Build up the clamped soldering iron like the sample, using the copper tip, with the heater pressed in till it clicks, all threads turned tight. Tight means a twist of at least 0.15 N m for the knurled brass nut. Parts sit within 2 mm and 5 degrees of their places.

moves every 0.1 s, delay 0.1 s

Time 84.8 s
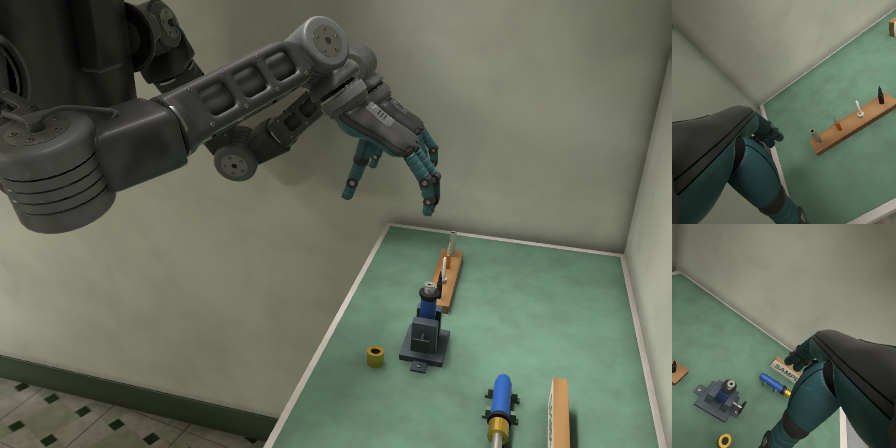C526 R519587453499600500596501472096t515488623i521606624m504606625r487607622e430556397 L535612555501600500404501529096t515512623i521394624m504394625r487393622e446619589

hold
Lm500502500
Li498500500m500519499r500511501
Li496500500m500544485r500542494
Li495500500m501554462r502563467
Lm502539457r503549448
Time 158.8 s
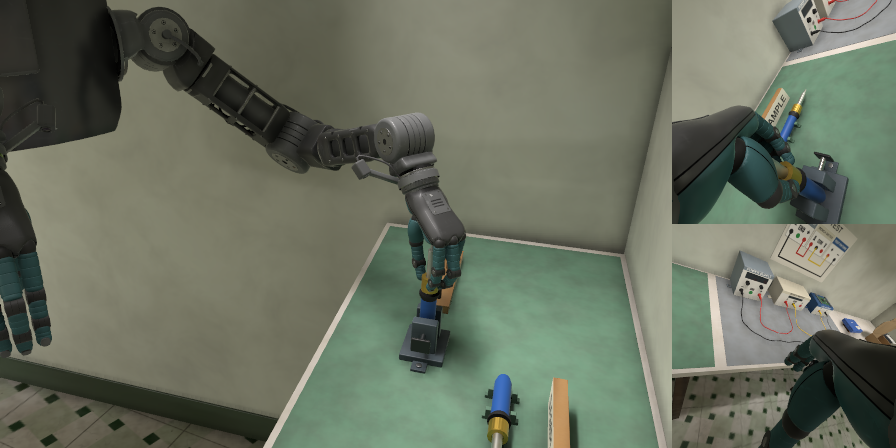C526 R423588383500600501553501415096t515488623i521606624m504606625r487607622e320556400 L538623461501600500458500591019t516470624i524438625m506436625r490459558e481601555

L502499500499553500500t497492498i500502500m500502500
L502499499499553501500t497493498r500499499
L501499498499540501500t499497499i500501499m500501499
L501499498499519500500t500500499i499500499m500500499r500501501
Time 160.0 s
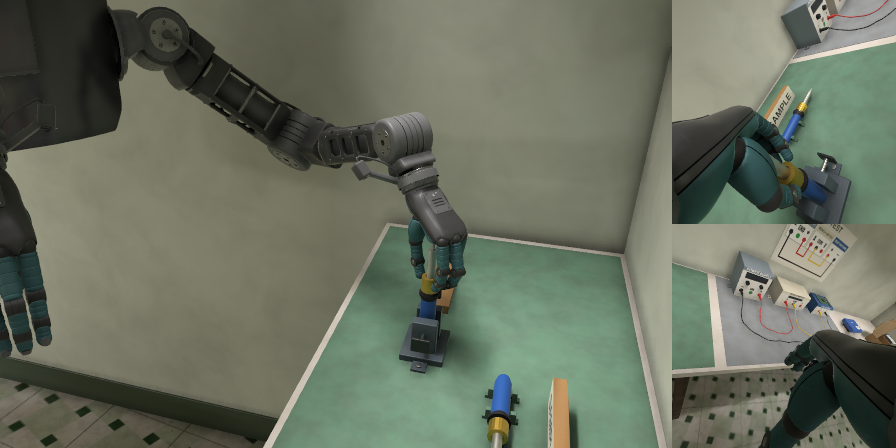C526 R423587383500600501553501415096t515488623i521606624m504606625r487607622e320556400 L538623461500600499437501578030t516476624i524432625m506431624r490460562e482600556

L500500499500447500500
L500500500500447500500t499499500i500502500m500501500r500500502
L500500500501447500500t500496500i500505500m500505500
L500501500501448500500t500496500i500505500
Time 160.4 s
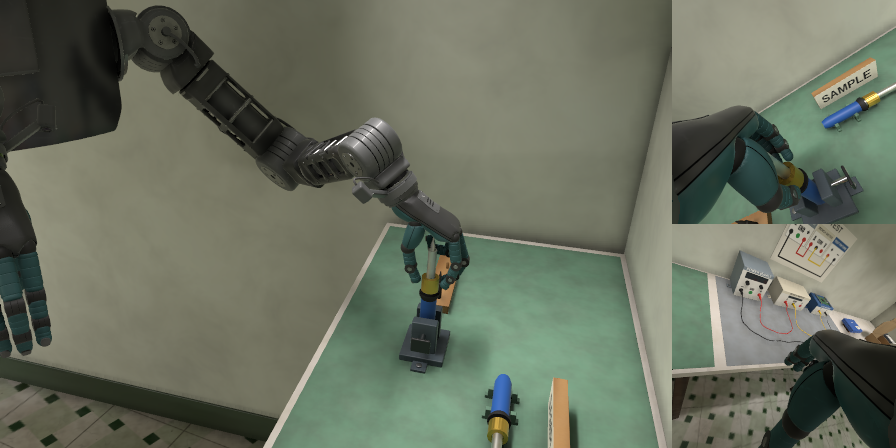C526 R423587383499600501553501415096t515488623i521606624m504606625r487607622e320556400 L539623461501600498400501501027t515475624i524433626m507432625r490460566e476607540

L499500499501461500500t500496500
Li500502499m500501499
L500500500501509501500t501490497i499505498m500504498r500500498
L500501501501534501500t502484495i499508497m499508496r500500497
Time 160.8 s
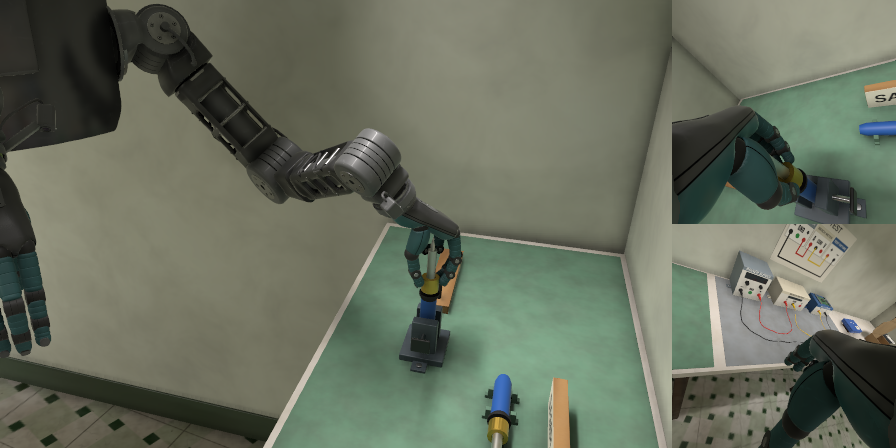C526 R423587383500600500553501415096t515488623i521606624m504606625r487607622e320556400 L539623461501600498405500469022t515473624i524436625m507435625r490460566e475607530

L500501501501548500500t501484495r500500497
L500500501500552500500t499484495i499507498m500508497r500500497e509494547
L500499500500553500500t496482494i499508498r500500497
L500499499500553500500i498509497r500500497
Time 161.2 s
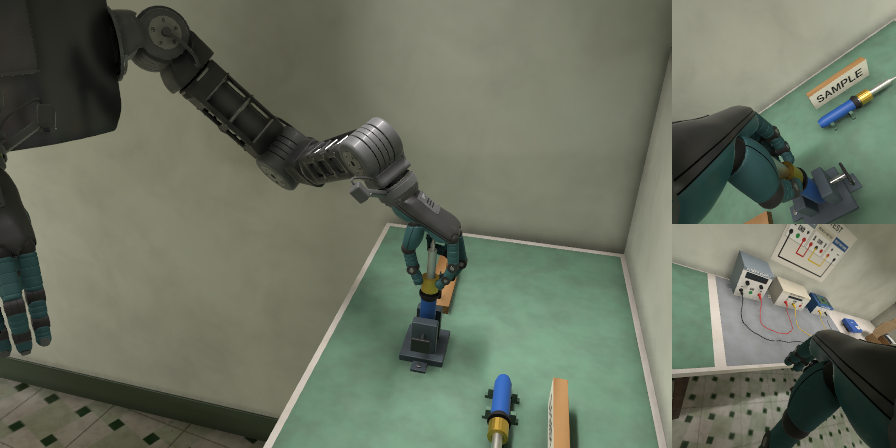C526 R423587383500600501553501415096t515488623i521606624m504606625r487607622e320556400 L538623461500600500407501536017t521470623i524438624m506437624r490460562e477606546

L501499501499553500500t493482494i499509498m500509497r500499497
L501499502499553501500t491485495i499506498r500499497
L503499503499553500500t489489496i500502499m500508497
L505498503499553500500t487495498i500499500m500505498r500499498
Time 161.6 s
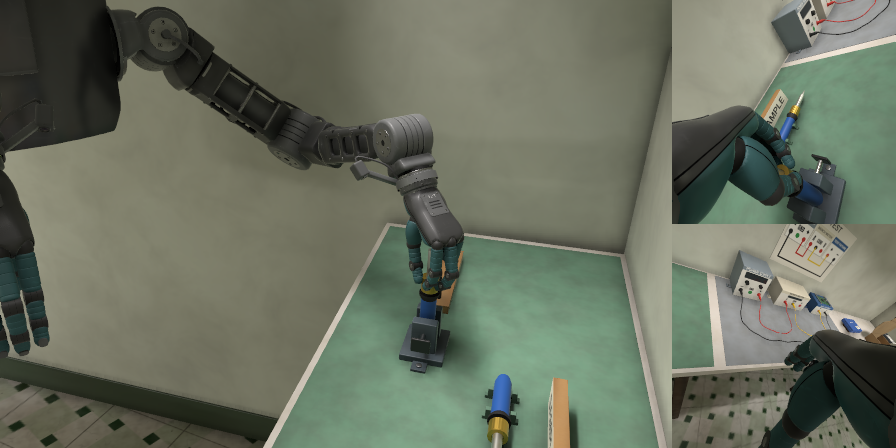C526 R423587383500600501553501415096t515488623i521606624m504606625r487607622e320556400 L537624460500600500459500591009t522464622i523444623m506437624r490459558e482600556

L506498503500553500500t494499500m500503499
L508497503500552500500t493501501m500503500r500499499
L508496502499539500500t492503501i500498501m500502500r500500501
L506497500499519500500t491508502i500494501m500498500r500501504
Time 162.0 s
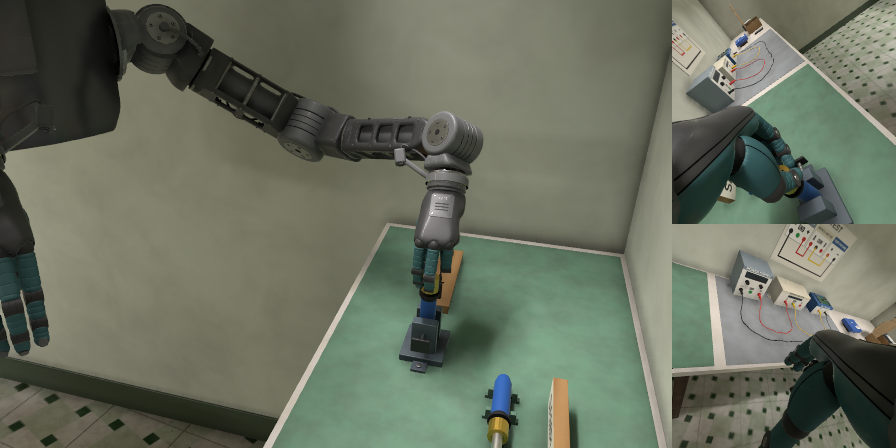C526 R423588383499600501553501415096t515488623i521606624m504606625r487607622e320556400 L537624461500600500532500595006t527461622i523442623m506437625r490458556e488592548

L506498500499492499500t490514503i501490502m500494501r500503507
L506498500500467499500t490515503i501490501m500493501r500502507e491513524
L503498500500452500500t489510501r500500506e487517531
L499500499500448501500t494504500r500499503
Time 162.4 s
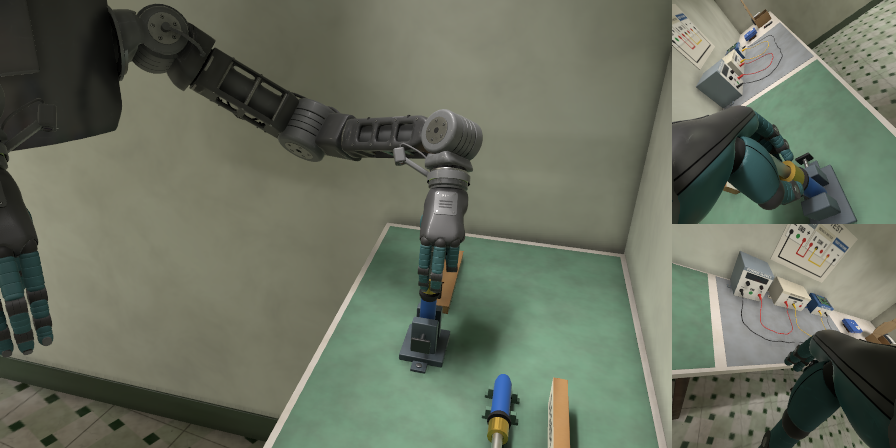C526 R424587383500600501553501415096t515488623i521606624m504606625r487607622e320556399 L539623461501600500509500600029t518475625i524431625m506431625r490461564e488593549

L499500500499448500500t498501500
L500499500499448500500t500499500
L500500499500448500500e488517492
L500501499500448500500
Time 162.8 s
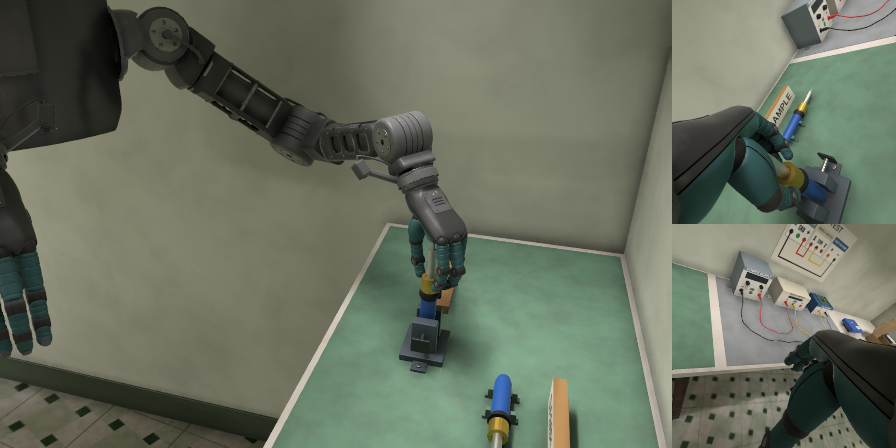C526 R423587383500600501553501415096t515488623i521606624m504606625r487607622e320556400 L538623461500600499437501578032t514477625i524430625m506430626r490460566e483598558

L500500499500447500500
L500500500500447500500t500498500m500502500
L500500500501447500500t500494500i500504500m500506500
L500501500501448500500
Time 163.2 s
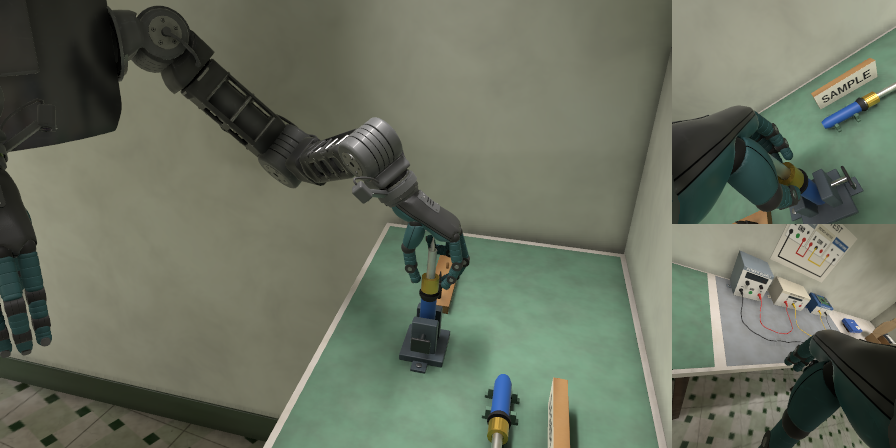C526 R423587383500600501553501415096t515488623i521606624m504606625r487607622e320556400 L539623461501600498401501511030t515476625i524430625m506431626r490460566e478605546

L499500499501461500500i500504500
L499500499501482500500t501496499i499500500m500501499
Lt502491498i499502500m500505498r500500498
L500501501501499501500t502486496i499504499m500508497r500500497
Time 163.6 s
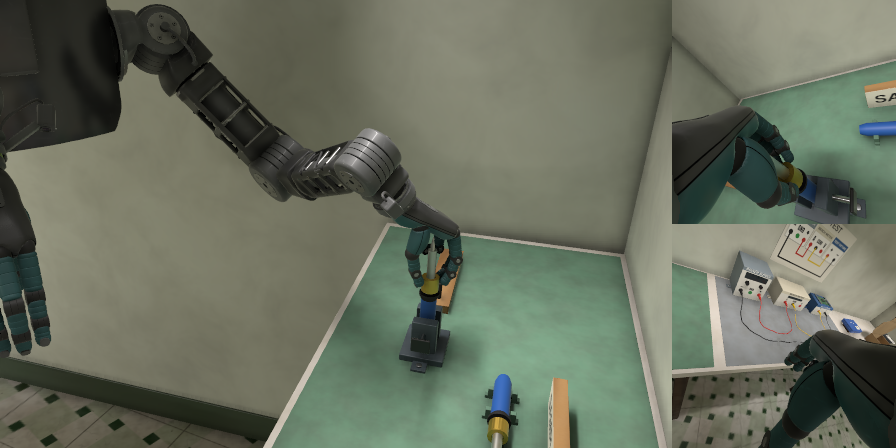C526 R423587383500600501553501415096t515488623i521606624m504606625r487607622e320556400 L538623461501600498406500467023t514472625i523434625m506435625r490460566e476606531

Lt501490497i500503499m500505498r500500497
Lt500492498i500501499r500500497
Lt501486496i500504499m499508497r500500497
L500500500500501500500t501480494i499506498m499510496r500500497
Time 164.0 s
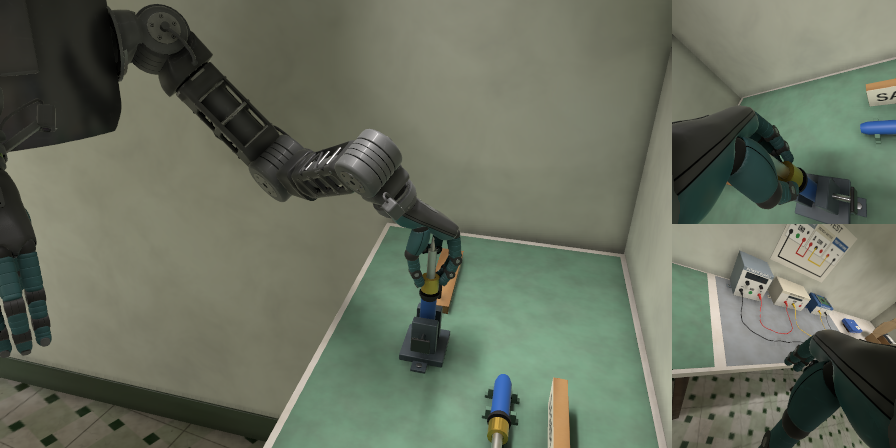C526 R423587383500600501553501415096t515488623i521606624m504606625r487607622e320556400 L538624461500600499406500466021t515471624i523435624m507435625r490460562e476606530

L501500500500513500500i499506498r500500497
L501500501500531500500t501479493i499507498m500512495r500499497
L501500501500544500500t501478492i499508498m500512495e508497544
L501500501500548500500t499475491i499509498m500513495r500499498
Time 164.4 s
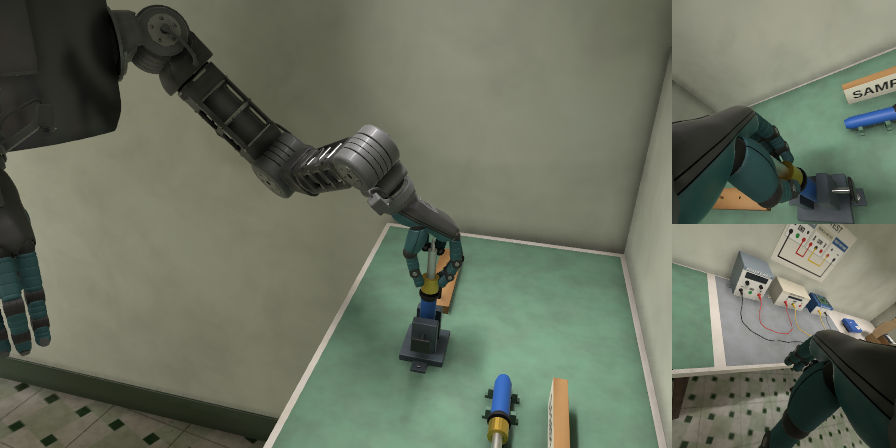C526 R423587383500600501553501415096t515488623i521606624m504606625r487607622e320556400 L538624461500600499400500495019t518470624i523436624m506437625r490459558e476606536

L501499500500549500500t496472489i499511497m500513495r500499498
L500499498499549500500t495471488i499512496
L500499497499549500500t492471488r500499499
L500499498499549500500m499513494
